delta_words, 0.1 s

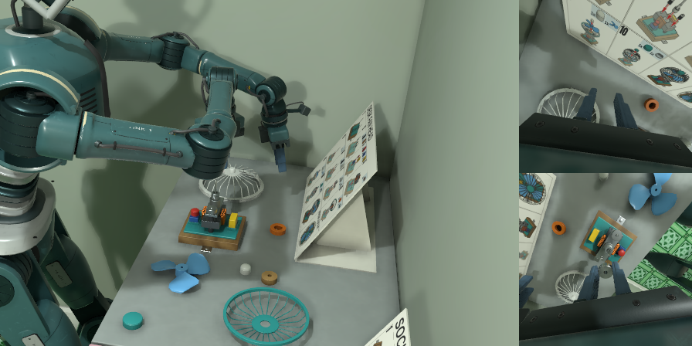R -44 703 1372, 0 100 -1, -80 0 -60, 24. L 117 770 1535, 21 98 3, 16 0 -99, 32. Base. Camera 882, 4 46 89, 100 -8 0

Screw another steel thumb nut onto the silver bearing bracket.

R right 4 down 38 away 17 tipaway 0 close 24 L right 0 tipaway 0 B500500500
